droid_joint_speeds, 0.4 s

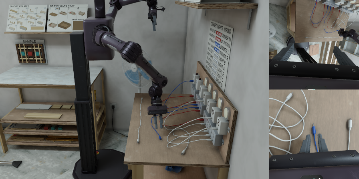R joints 79 58 -124 92 -65 -35 35, 399 -472 921, 5 -54 -84, -100 -8 0, 19. L joints 160 55 -138 97 -76 58 129, 460 260 1407, 6 -49 -87, -7 -87 49, 110. Torso joints 910. Base. Camera 204 -1640 1622, 4 93 -37, 100 -5 -1

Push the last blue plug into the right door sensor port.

[-0.11, -0.04, -0.03, -0.18, 0.21, 0.03, -0.16, 0.83, 0.00, 0.00, 0.00, 0.00, 0.00, 0.00, 0.00, 0.00, 0.000, 0.000, 0.000, 0.000]
